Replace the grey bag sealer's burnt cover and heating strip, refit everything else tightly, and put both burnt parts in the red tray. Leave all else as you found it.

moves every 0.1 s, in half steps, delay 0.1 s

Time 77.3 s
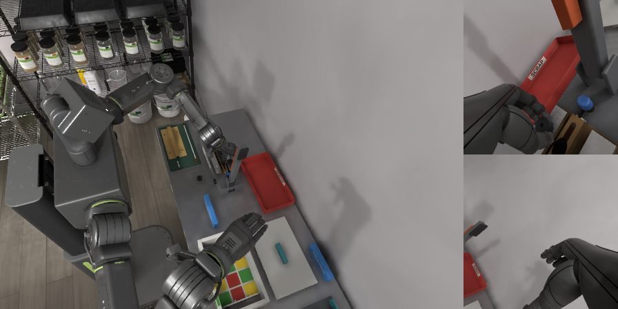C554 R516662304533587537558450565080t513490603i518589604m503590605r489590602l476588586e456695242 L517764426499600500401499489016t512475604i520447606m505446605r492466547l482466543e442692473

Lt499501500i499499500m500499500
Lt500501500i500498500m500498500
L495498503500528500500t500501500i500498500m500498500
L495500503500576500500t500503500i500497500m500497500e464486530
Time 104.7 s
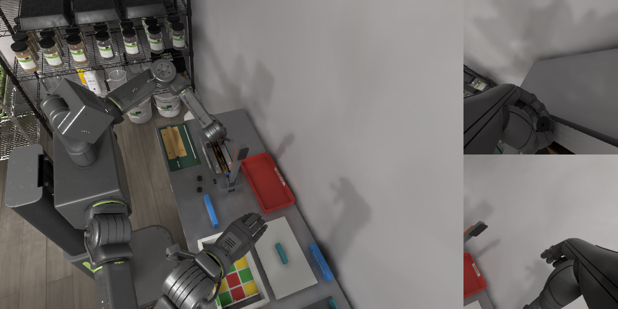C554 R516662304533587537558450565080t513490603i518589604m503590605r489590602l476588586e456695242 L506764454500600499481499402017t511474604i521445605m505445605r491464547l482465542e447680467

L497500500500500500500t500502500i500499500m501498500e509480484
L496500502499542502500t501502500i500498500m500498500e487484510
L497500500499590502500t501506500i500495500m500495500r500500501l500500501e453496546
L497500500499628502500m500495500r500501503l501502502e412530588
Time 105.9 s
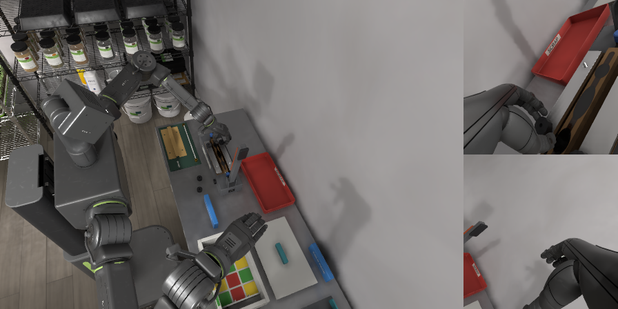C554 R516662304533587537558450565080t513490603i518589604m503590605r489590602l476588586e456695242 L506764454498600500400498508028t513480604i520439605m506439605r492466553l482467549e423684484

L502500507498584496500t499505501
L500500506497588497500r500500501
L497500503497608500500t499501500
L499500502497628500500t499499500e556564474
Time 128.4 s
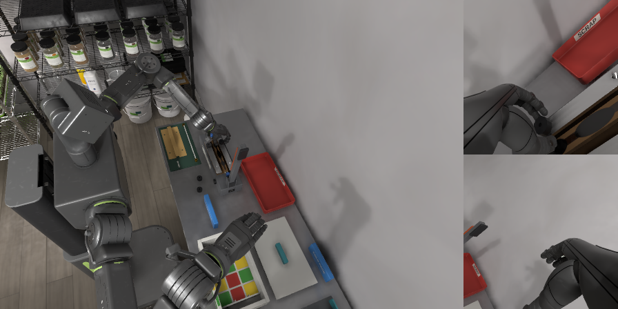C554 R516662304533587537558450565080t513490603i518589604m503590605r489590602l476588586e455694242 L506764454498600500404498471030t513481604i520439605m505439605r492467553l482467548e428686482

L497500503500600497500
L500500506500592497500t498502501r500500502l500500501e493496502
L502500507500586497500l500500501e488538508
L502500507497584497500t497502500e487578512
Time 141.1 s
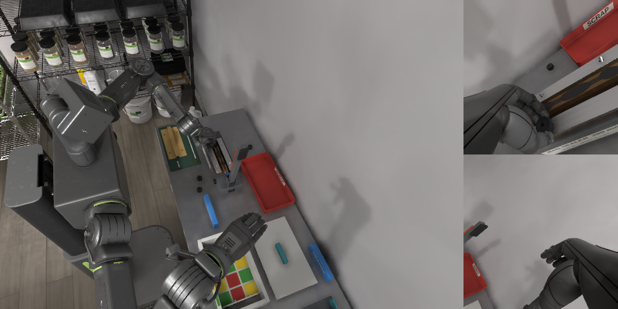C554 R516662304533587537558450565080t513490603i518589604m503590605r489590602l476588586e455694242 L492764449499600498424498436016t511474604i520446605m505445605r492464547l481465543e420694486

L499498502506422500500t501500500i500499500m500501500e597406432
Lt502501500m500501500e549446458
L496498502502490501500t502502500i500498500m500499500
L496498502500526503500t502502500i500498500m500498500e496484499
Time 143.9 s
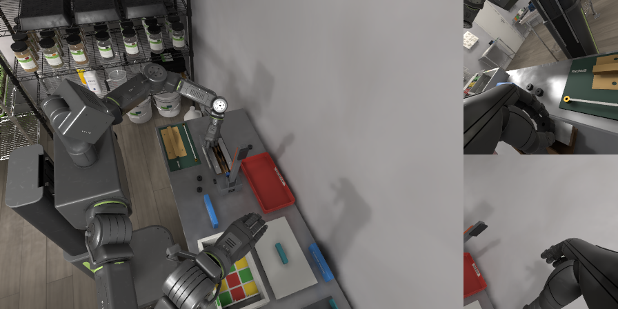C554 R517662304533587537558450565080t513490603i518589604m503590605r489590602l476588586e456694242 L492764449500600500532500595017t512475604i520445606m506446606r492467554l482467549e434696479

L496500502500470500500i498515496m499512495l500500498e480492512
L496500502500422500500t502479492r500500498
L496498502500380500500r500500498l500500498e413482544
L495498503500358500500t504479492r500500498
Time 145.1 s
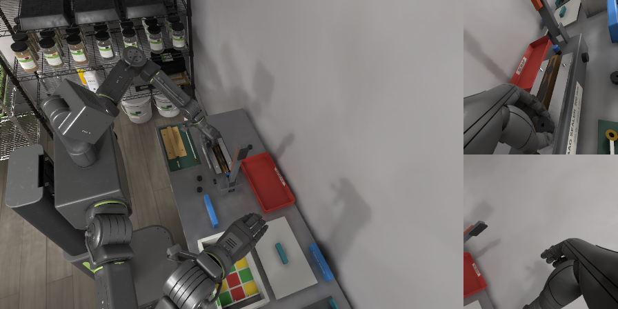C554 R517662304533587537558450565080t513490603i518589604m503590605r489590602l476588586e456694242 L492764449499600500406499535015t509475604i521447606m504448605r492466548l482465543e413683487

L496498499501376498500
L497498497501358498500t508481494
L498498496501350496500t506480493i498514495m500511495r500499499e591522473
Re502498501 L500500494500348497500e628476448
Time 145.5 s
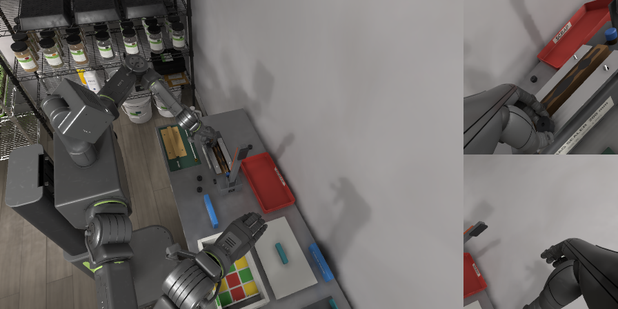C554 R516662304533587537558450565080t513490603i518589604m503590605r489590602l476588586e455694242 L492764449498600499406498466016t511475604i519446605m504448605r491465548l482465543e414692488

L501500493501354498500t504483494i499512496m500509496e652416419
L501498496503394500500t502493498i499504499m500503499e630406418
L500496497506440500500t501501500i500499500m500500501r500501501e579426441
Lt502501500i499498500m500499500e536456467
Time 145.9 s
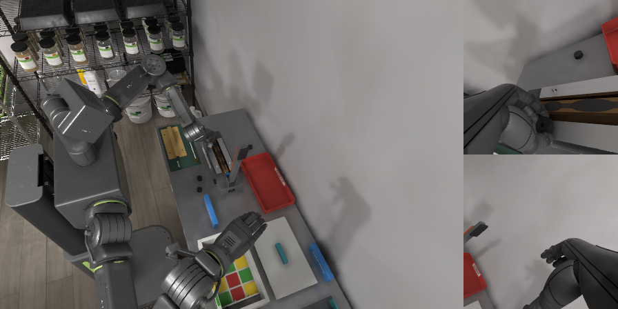C554 R516662304533587537558450565080t513490603i518589604m503590605r489590602l476588586e456695242 L492764449500600499454499411017t510475604i520445605m504447605r492465547l482465543e434684478

L497498500502500501500t502502500i500498500m500499500
L497500500499544502500t502502500i500498500m500499499
L497500500499590502500t501505500i500495500m500495499l500500501e431512547
L496500499499628502500t501505500m501493499r500500502l500501503e385544573
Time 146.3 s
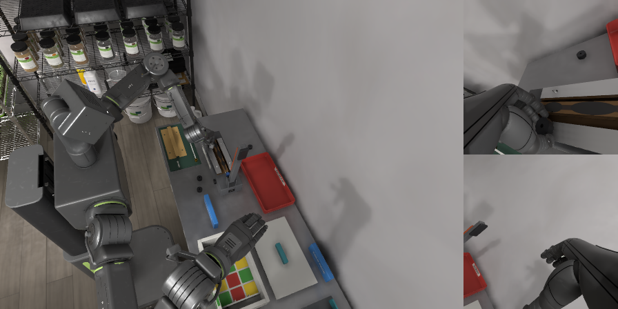C554 R517662304533587537558450565080t513490603i518589604m503590605r489590602l476588586e456695242 L492764449500600500448499414022t511478604i520443605m504444606r492466548l482465543e438679474

L493500499500644500500m501493499r500501505l501503503e362574577
L493500505501650498500i501496500m501497500r500500504l500501503e365574561
L495500506500650497500m501500500r500500502l500500503
L498498506498632496500t501500500i501499500m501501501r500500502l500500503
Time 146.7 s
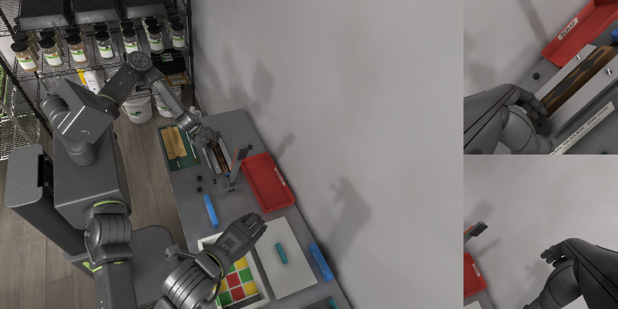C554 R516662304533587537558450565080t513490603i518589604m503590605r489590602l476588586e455694242 L491764448497600500402497479031t512483604i520438605m505439604r492466552l482467546e418687486

L500496503497612497500i500501500l501501503
L503496503497594497500r500500502
L505496504500588497500r500500502
L503498503500592497500
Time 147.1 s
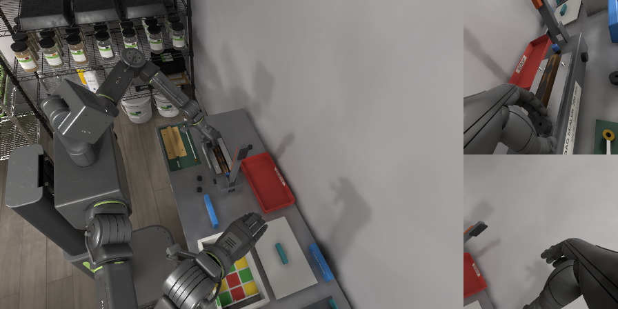C554 R517662304533587537558450565080t513490603i518589604m503590605r489590602l476588586e456694242 L491764449498600501410498544031t513483604i520439605m505439605r492466554l482468549e412685487

L500496503497598497500
L497498500496612499500
L498498499497628500500e568542482
L500498497498642499500
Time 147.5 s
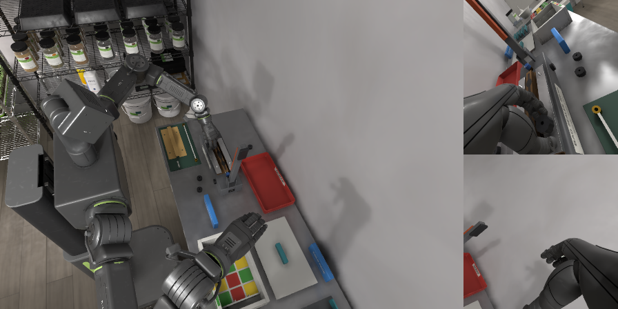C554 R516662304533587537558450565080t513490603i518589604m503590605r489590602l476588586e456694242 L492764450499600501449498586031t513483604i520439605m506439605r492466555l482468550e415691487

L501498496498648499500e612522451
L500498497497624500500t500495500i500505500m500505500
L498498499499578502500t500490500i500510500e567502465
Li500505500m500505500
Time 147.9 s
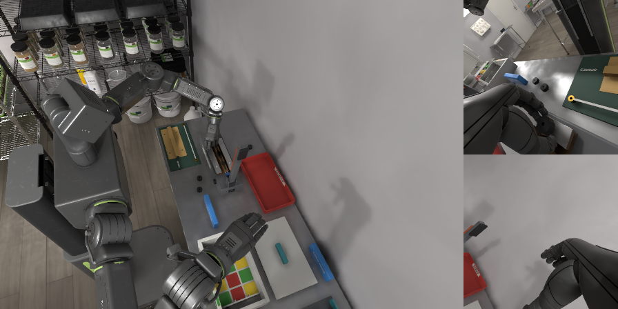C554 R517662304533587537558450565080t513490603i518589604m503590605r489590602l476588586e455694242 L492764449500600500524500597026t513480604i520441605m506442605r492466555l482468550e430696481

Lt500497500i500505500m500505500
Lt500503500i500500499m500505500
Lt501493498i499506498m500503498
Lt502483495i499509497m499506496r500500498l500500498
Lt502477492i498512496m499510495
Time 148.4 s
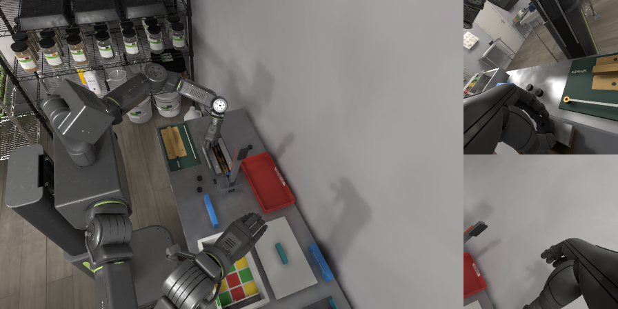C554 R516662304533587537558450565080t513490603i518589604m503590605r489590602l476588586e456694242 L492764449500600500532500595019t512477604i520445605m506446605r492466555l482468550e434695479

Lt502479493r500500497l501500498
L497498500i498512496l501500498
L497498500501474498500t503481493r500500498
L497498500501428498500r500500498l500500498e449490530
L496498502501384498500r500500498l500500498
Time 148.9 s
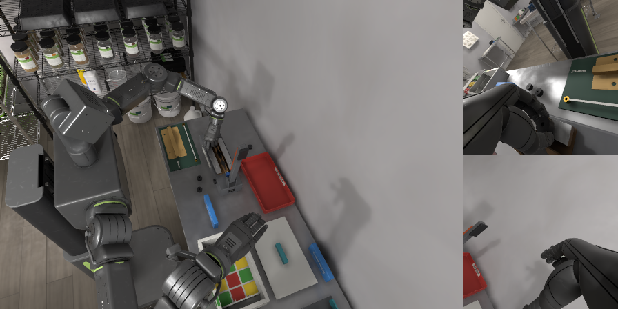C554 R516662304533587537558450565080t513490603i518589604m503590605r489590602l476588586e456694242 L492764449500600501530500595016t511475604i520446605m505446605r492466552l483468547e433695479

L496498502498360499500e401476542
L496498502498360499500i498512496r500500498l500499498
L497498500497372497500
L498498499500384497500e462442507
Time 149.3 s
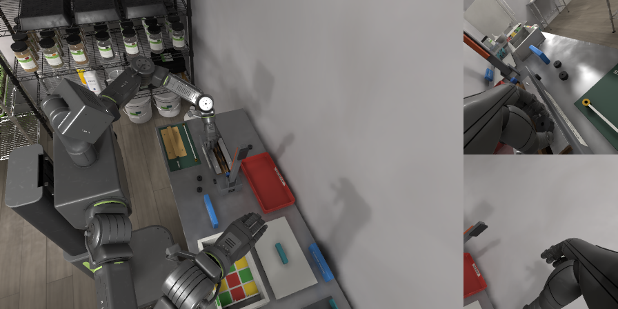C554 R516662304533587537558450565080t513490603i518589604m503590605r489590602l476588586e455694242 L492764449499600502460498592016t512475604i520446605m505446605r492467550l482467545e419692486

L497498497498398496500i498513496r500499499l500499499e483436499
L495498496497410497500e493456496
L495498496496418499500e479502506
L497500497497418500500e474544512
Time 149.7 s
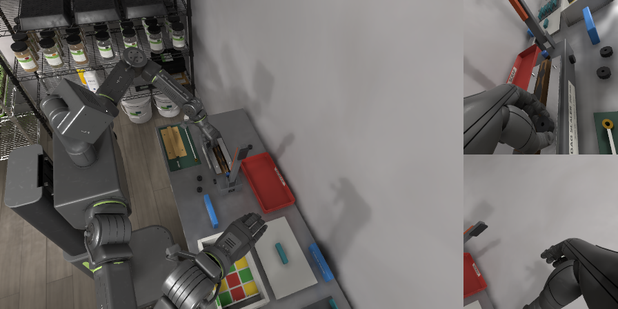C554 R516662304533587537558450565080t513490603i518589604m503590605r489590602l476588586e456694242 L492764449499600501414499551016t511475604i520446605m505446605r492466548l482466543e414683487

L497498497500402500500t506480493i498511497m500509497r499499499l500499500e484570510
L497498500501378498500
L498498499501358498500e552542489
L500498500503348497500e591520473
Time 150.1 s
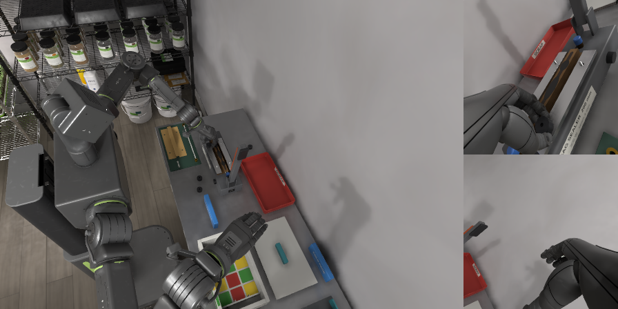C554 R516662304533587537558450565080t513490603i518589604m503590605r489590602l476588586e456695242 L492764449498600500400498500016t510475604i520446605m505446605r491465547l482465543e411691488

Re501498498 L501500496501348498500i498513495m500510496r500499499e628480451
L500500494503352500500t505483495i498511497m500508497e654422421
L500498497503388500500t502493498i499504499m500503499r500499500e630404418
Lt501500500i500499500m500501500r500501500e584424438
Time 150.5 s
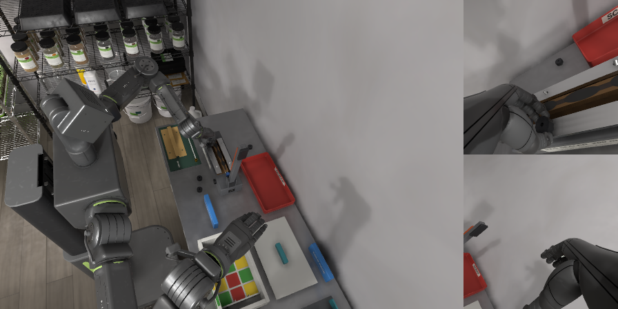C554 R516662304533587537558450565080t513490603i518589604m503590605r489590602l476588586e456694242 L492764449500600498435498424016t510475604i520446605m505446605r491464547l482465543e428689482

Lt501501500i500499500m500499500
L497498500502496501500t501501500i500498500m500499500e517478483
L496500502500536503500t501502500i500498500m500499500e482484509
L496500502500584503500t501504500i500495500m500497499r500500501e435506542
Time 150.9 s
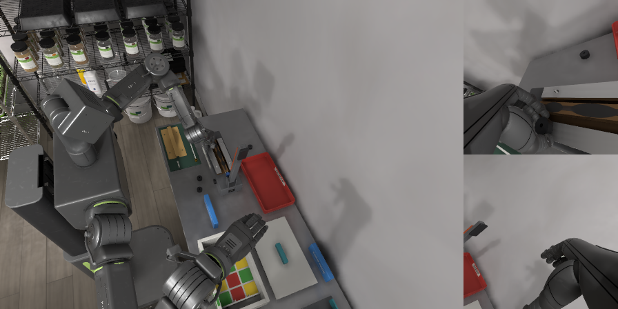C554 R516662303533587537558450565080t513490603i518589604m503590605r489590602l476588586e455694242 L492764449501600500458500409021t510477604i520444606m505443606r492465547l482465543e438679474

L497500500499624502500t501505500i500495500m500495499r500500503l500500502e385546573
L494500500500644500500t502504501r500501503l500502504e358574581
L493500505501650498500i500496500m500498500r500501505l500501503e361574565
L494500508500650497500i500497500l501502504
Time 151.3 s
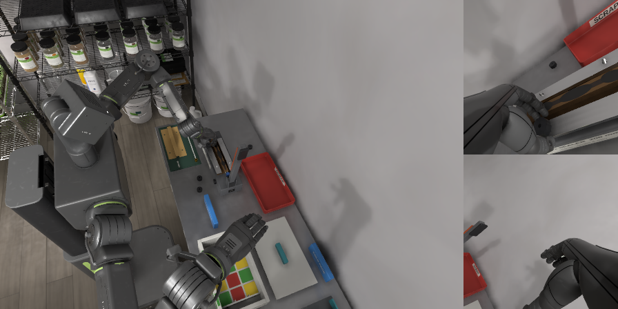C554 R516662303533587537558450565080t513490603i518589604m503590605r489590602l476588586e456695242 L492764448498600499415498447029t511482604i520441605m505439605r492465549l482465545e424684483

L496498507500634497500i500499500r500500503l501501503
L502498504498614496500
L505496504498596496500i500501500r500500502e507472495
L505496504500588497500m500499501l500500501
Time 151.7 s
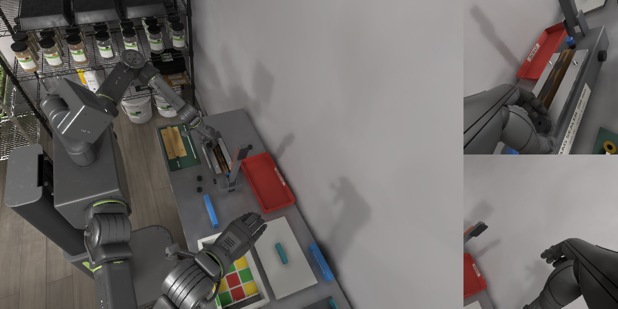C554 R516662304533587537558450565080t513490603i518589604m503590605r489590602l476588586e456694242 L491764449498600501403498524031t512483605i520438605m505440605r492466554l482467549e412686488

L502496504498590499500
L499498502498598499500r500500501
L497498500497610500500m501499501
L498498499497626500500e565542479
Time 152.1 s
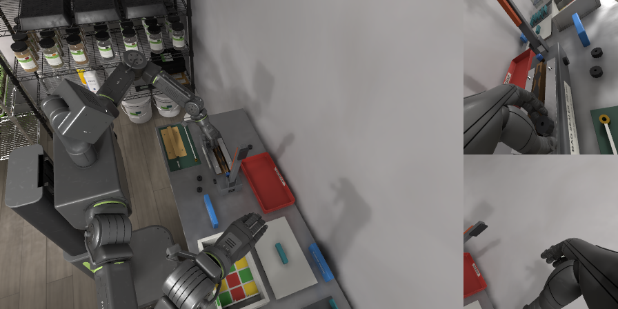C554 R516662304533587537558450565080t513490603i518589604m503590605r489590602l476588586e456694242 L492764450499600502428498570031t512483605i520439605m505439605r492466555l482467550e413688487

L500498497497640500500m500500499
L501498496497648500500
L500498497497628500500t500494500i500505500m499506500e602512450
L498498499497584500500i500510500m500510500
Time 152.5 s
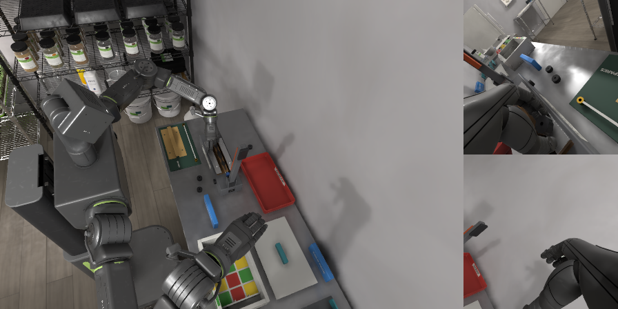C554 R516662304533587537558450565080t513490603i518589604m503590605r489590602l476588586e456695242 L492764449500600501496499600031t512483605i520439605m505439605r492466556l482467550e426695483

L497498500500538500500t500494500i500505500m500507500
Lt500494500i500504500m500506500
Lt500495499i499503499m500502499
Lt501487496i499507498m500506497r500500498l500500499
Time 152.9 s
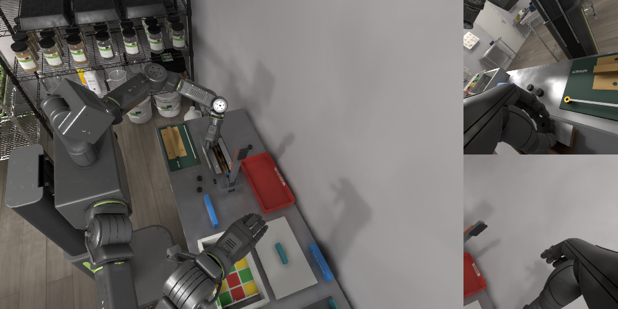C554 R517662303533587537558450565080t513490603i518589604m503590605r489590602l476588586e455694242 L492764449500600500532500595020t512478605i520445606m505446606r492466556l482467550e434695479

Lt502479492i498511496m500510495l501500498
Lt502478491i498512496m499511495r500500497
L497498500500496500500t502482494i498510497m499510496l501500498
L497498500500456500500t501486496i499508498m500508497r500500498l501500498
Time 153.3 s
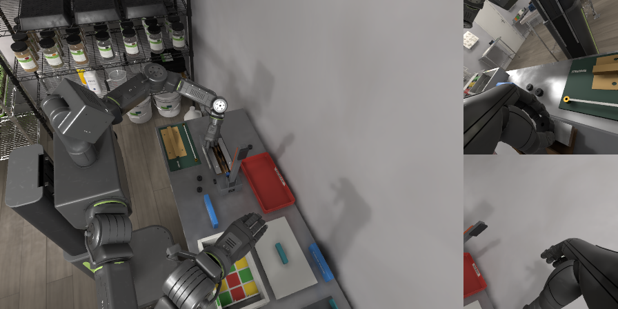C554 R516662304533587537558450565080t513490603i518589604m503590605r489590602l476588586e456694242 L492764449500600500532500595017t513475604i520446605m505446605r492466553l483467548e434695479

L496498502501410498500r500500498l500500498e435490537
L496498502501370498500r500500498l500500498
L496498502501356498500t502484495r500500498l500500498e400470541
L496498502498364499500t503482494i498509497m499510496r500500498
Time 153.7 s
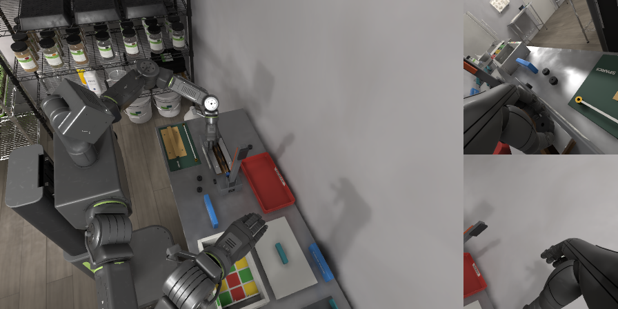C554 R516662304533587537558450565080t513490603i518589604m503590605r489590602l476588586e456695242 L492764449500600502482498598017t512476604i521446605m506446605r492466551l482467546e425694483

L497498500497378497500t504480493i498510497r500500498l500499498e442450516
L497500500497390497500t504479492i497511496m499511495r500499498
L496498499498402499500e491436495
L495498496498414499500l500499499e490472499
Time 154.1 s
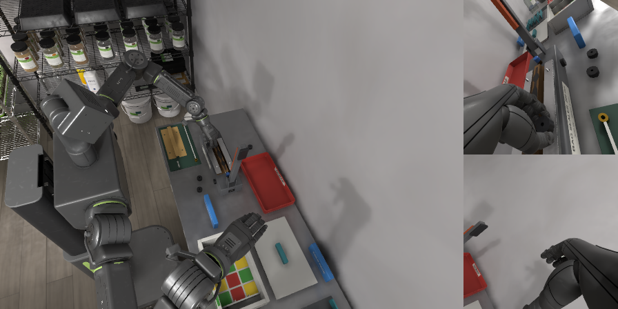C554 R516662304533587537558450565080t513490603i518589604m503590605r489590602l476588586e456695242 L492764449499600501422498562016t512475604i520446605m504447605r492466548l482466544e414687487

L495498496498420499500e481522507
L497498497498414499500e473560514
L497498500501392498500r499499499l500499500
L497498500501370498500
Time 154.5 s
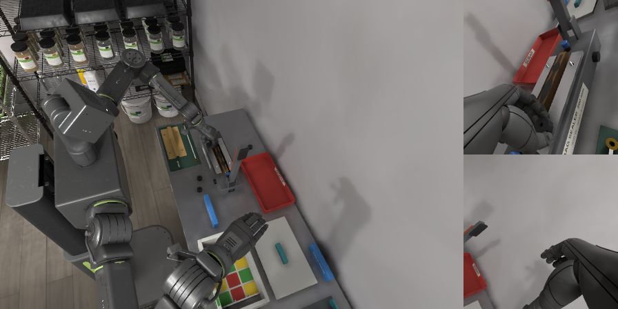C554 R517662304533587537558450565080t513490603i518589604m503590605r489590602l476588586e456694242 L492764449498600500402498519016t510475604i520446605m504446605r492466548l482465543e411686488

L500498500503354497500e567532483
L501498498500348497500e599510466
L501500496501348498500e637460440
L500498497503362500500t503487496i499508498m501507497r500499500e651412415
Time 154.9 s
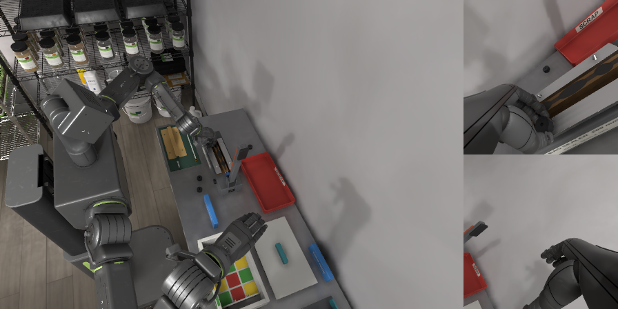C554 R516662304533587537558450565080t513490603i518589604m503590605r489590602l476588586e456695242 L492764449499600498419498441016t511475604i520446605m504446605r491465547l482465543e419693486

L500496500504406501500t501497500i500502500m500502500r500499500e613408425
Lt501501500i500499500m499500500r500501500e564434449
Lt502501500i500498500m500499500r500501500
L496498502502512501500t502501500i500497500m500498500e504480493
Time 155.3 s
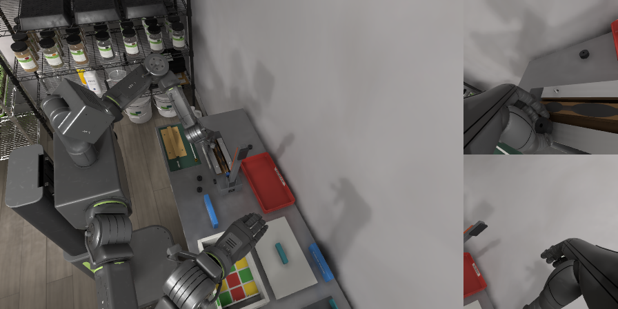C554 R517662303533587537558450565080t513490603i518589604m503590605r489590602l476588586e456694242 L492764449500600500458500409019t509476604i520445605m503444605r491465547l482465543e438680475

L496500502500556500500t501502500i500497500
L496500502499602502500t501505500i500495500m500495499r500500501l500500501e417520555
L494500500499634502500t501505500m501496500l500502504e374558577
L493500502500646500500i500496500r500501505l500501503e353588577
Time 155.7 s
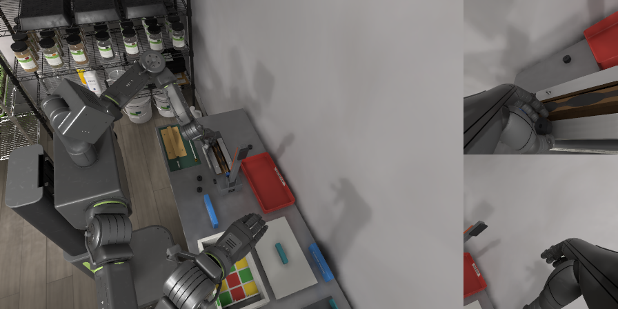C554 R517662303533587537558450565080t513490603i518589604m503590605r489590602l476588586e456694242 L492764448499600499430499429026t511480604i520442605m504440605r491465548l482465544e434678477

L495500506501650498500i500496500r500501504l501502504
L496500507500646497500i500498500m501500500l501501503
L499498504498626496500r500500502e461480509
L502496504498606496500i500501500r500500502e489474501
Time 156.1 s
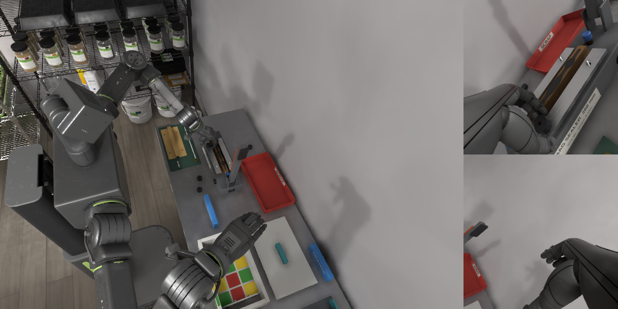C554 R516662304533587537558450565080t513490603i518589604m503590605r489590602l476588586e456695242 L491765449497600501400497506030t512482604i520438605m505440605r491466552l482467548e413688487

L503496505498590496500t501500500m501498500l500500502
L503496505500590497500r500500502
L502496504498594499500
L500496500498602499500
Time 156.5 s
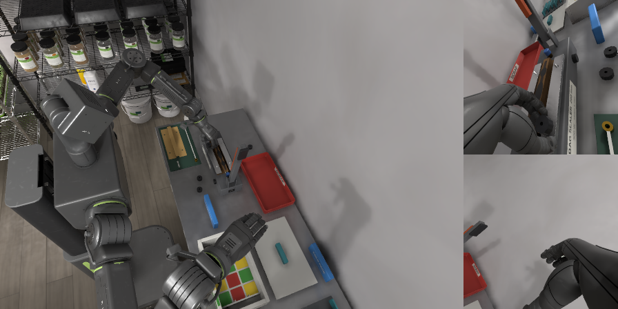C554 R516662304533587537558450565080t513490603i518589604m503590605r489590602l476588586e456694242 L492764450499600502418498558031t513482604i520439605m506439605r492466555l482467550e413685487

L498498499497616500500m499500500
L500498497496632499500e573538476
L500498497496644499500
L500498497497648500500t500499500i500501500m500501500e612516448
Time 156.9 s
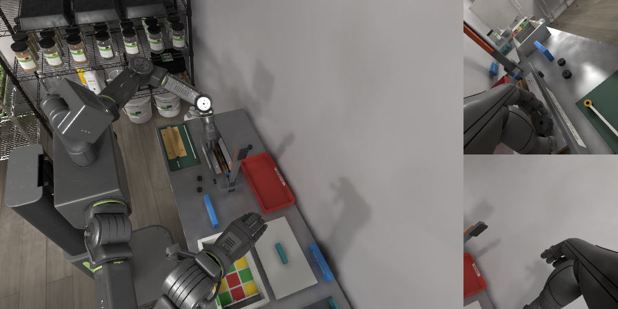C554 R516662304533587537558450565080t513490603i518589604m503590605r489590602l476588586e456694242 L492764450499600501473499596031t513482604i520439605m505438605r492466555l482467550e419693486

L500498497498612499500t500494500i500507500m500507500
L498498499500564500500
Lt500493499i499503499m500503499l501500499
Lt500499500i500501500m500502500l501500500
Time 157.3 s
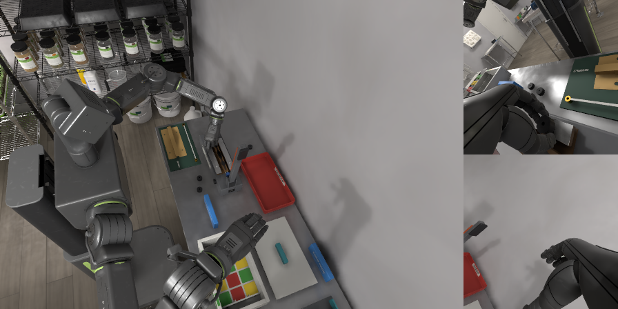C554 R517662304533587537558450565080t513490603i518589604m503590605r489590602l476588586e456695242 L493764449500600499531500595021t513477604i520444605m505444605r492466555l482467550e433696479

Lt500502500m500504500
Li500499501m500503501
Lt501496499i500502499m500501499
Lt501489498i499505499m500503498r500500498l500500498
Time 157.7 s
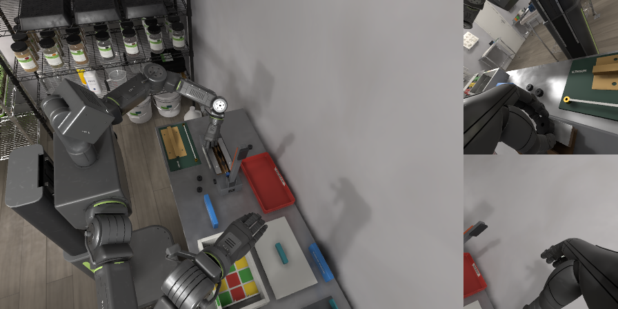C554 R516662304533587537558450565080t513490603i518589604m503590605r489590602l476588586e456695242 L492764449500600500532500595021t513479604i520443606m505446606r492466555l482467550e434696479

Lt501485496i499507498m500505497
L497500500500474500500m500506497r500500497
L497498500500428500500t501486496i499508498m500507498l501500498e450488528
L496498502501384498500r500500498
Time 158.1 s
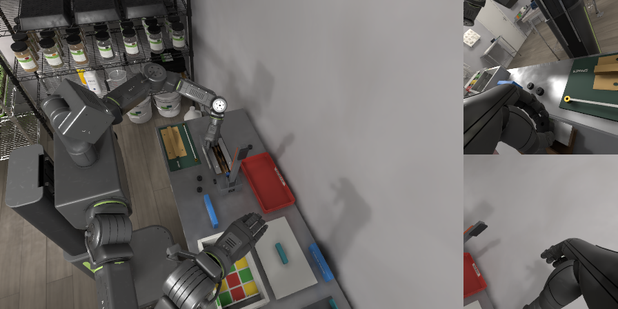C554 R517662304533587537558450565080t513490603i518589604m503590605r489590602l476588586e456695242 L492764449500600500526500597017t512475604i520445605m505446604r492466553l482467548e433696479

Re501498498 L496498502501360498500t502486496i499508498r500500498l501500498e400472544
L494498500498360499500t503483495i499509497m499508497r500500498l500500498
L497498500497372497500t503482494i499510497m499510496r500500498l500500498e432458521
L498500499497384497500t504481493i498511497r500500498l500500498
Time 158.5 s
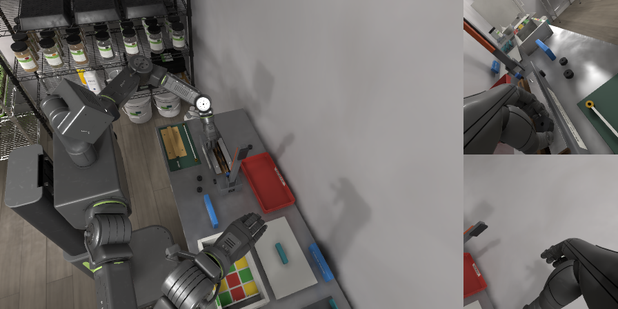C554 R516662304533587537558450565080t513490603i518589604m503590605r489590602l476588586e456694242 L492764449499600502452498587017t512475604i520445605m505446605r492467550l482467546e419692486

L498500499498398499500r500499498e487432497
L495498496498410499500l500499499e493456496
L497500495498418499500l500499499e482502506
L497500495498420499500e474548512
